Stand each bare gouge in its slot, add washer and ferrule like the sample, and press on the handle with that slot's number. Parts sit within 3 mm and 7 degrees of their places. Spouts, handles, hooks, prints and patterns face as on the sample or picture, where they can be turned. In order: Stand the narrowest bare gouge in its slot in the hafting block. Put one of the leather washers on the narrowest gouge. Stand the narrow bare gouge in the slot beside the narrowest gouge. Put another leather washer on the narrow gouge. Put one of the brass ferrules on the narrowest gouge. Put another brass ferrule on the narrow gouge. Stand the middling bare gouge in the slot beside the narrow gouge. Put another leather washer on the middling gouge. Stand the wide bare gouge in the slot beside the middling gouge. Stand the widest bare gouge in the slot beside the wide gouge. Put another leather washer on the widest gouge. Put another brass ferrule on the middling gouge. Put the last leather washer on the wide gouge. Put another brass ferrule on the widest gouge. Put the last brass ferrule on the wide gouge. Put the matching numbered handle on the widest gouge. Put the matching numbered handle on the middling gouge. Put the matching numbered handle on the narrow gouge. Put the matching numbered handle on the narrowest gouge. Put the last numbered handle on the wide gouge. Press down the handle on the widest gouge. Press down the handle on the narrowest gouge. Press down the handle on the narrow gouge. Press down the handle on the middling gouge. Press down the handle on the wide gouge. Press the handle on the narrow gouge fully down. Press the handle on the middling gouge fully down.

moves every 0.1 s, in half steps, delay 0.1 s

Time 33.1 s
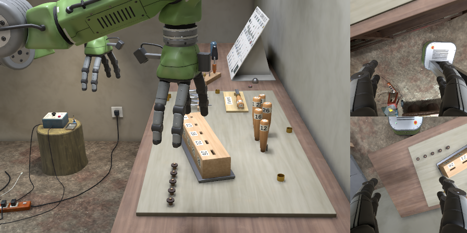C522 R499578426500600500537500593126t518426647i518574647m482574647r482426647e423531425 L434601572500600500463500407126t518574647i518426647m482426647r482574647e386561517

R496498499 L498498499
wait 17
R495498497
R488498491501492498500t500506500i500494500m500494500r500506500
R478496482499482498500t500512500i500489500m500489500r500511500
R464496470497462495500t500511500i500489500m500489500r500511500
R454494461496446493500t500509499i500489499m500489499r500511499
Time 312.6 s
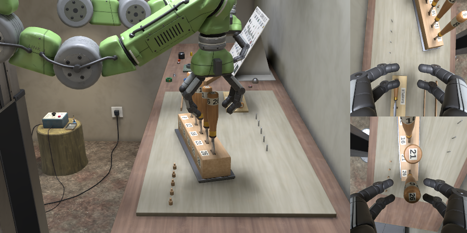C522 R516591475500600505598499519060t518462639i518538639m482538639r482462639e445556460 L535587564499594466400500503035t518525631i518475631m482475631r482526631e463546565

R479510611
R477512612
R476516610
R478520605
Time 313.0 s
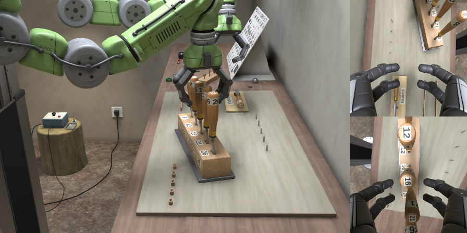C522 R511594502499600504598500519060t518462639i518538639m482538639r482462639e446560471 L535587564499594466400500503035t518525631i518475631m482475631r482526631e463546565

R481528589
R486534569
R490536537502500500500
R495532512
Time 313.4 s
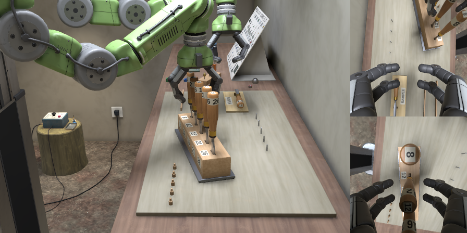C522 R508600519499600504598500519060t518462639i518538639m482538639r482462639e447565477 L535587564499594466400500503035t518525631i518475631m482475631r482526631e463546565

R498528498
R498524496
R498524496
R498520498
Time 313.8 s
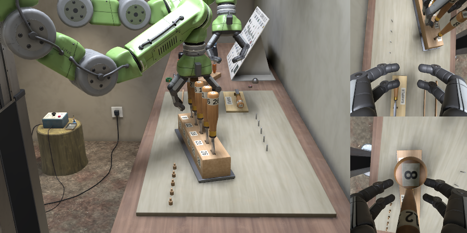C522 R508605520499600504598500519060t518462639i518538639m482538639r482462639e447567477 L535587564499594466400500503035t518525631i518475631m482475631r482526631e463546565

R500516500
R500516498
R500516496
R500514494
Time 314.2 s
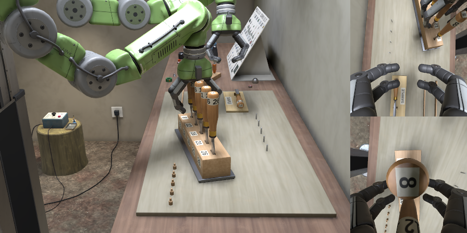C522 R508607521500600505598499519060t518462639i518538639m482538639r482462639e447568477 L535587564499594466400500503035t518525631i518475631m482475631r482526631e463546565

R498508496
R496500496
R496490496
R496480496
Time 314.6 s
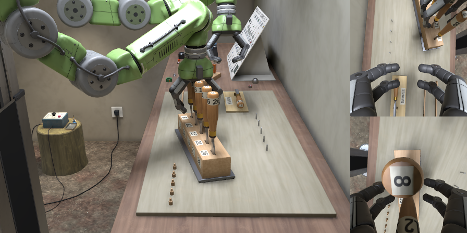C522 R509607520499600505598500519060t518462639i518538639m482538639r482462639e447568477 L535587564499594466400500503035t518525631i518475631m482475631r482526631e463546565

R498472494
R497468488
R500466466
R503468442
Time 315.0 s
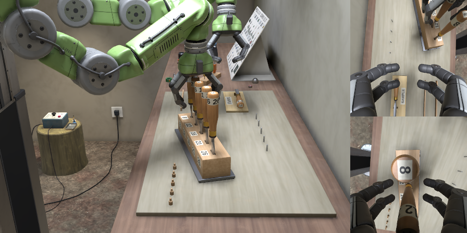C522 R509601519499600505598500519060t518462639i518538639m482538639r482462639e448565476 L535587564499594466400500503035t518525631i518475631m482475631r482526631e463546565

R504484432
R504502438
R502518460
R501524484
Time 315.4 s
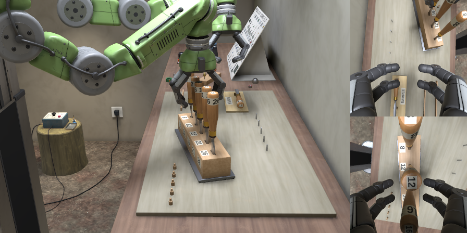C522 R510599506499600505598500519060t518462639i518538639m482538639r482462639e446566471 L535587564499594466400500503035t518525631i518475631m482475631r482526631e463546565

R498528496
R498526500
R498524498
R498520498
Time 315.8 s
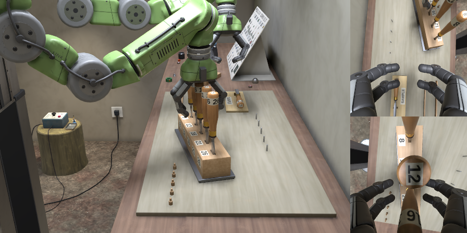C522 R510605506499600505598500519060t518462639i518538639m482538639r482462639e445569470 L535587564499594466400500503035t518525631i518475631m482475631r482526631e463546565

R500516498
R500516498
R502516496
R502514496
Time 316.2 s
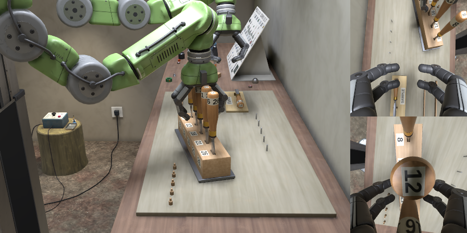C522 R511606506500600505598499519060t518462639i518538639m482538639r482462639e446569471 L535587564499594466400500503035t518525631i518475631m482475631r482526631e463546565

R500508496
R498500496
R496490496
R496482498
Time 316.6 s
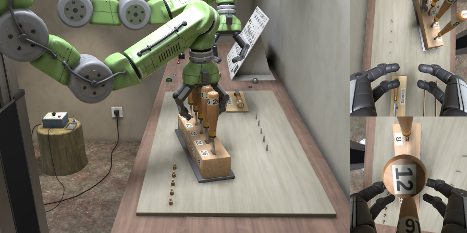C522 R512606506500600505598500519060t518462639i518538639m482538639r482462639e446569471 L535587564499594466400500503035t518525631i518475631m482475631r482526631e464546565

R496484498
hold
hold
hold
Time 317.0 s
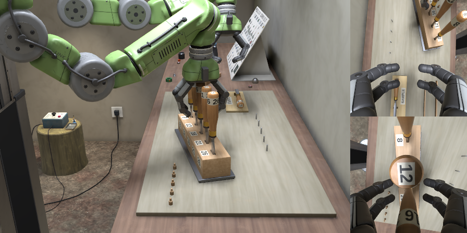C522 R511604506499600505598500519060t518462639i518538639m482538639r482462639e446568471 L535587564499594466400500503035t518525631i518475631m482475631r482526631e463546565

hold
hold
R500498496
R500498494
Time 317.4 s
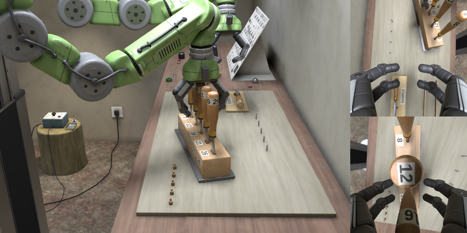C522 R511604506499600505598500519060t518462639i518538639m482538639r482462639e446568471 L535587564499594466400500503035t518525631i518475631m482475631r482526631e463546565

hold
hold
hold
R498486498
R500470498
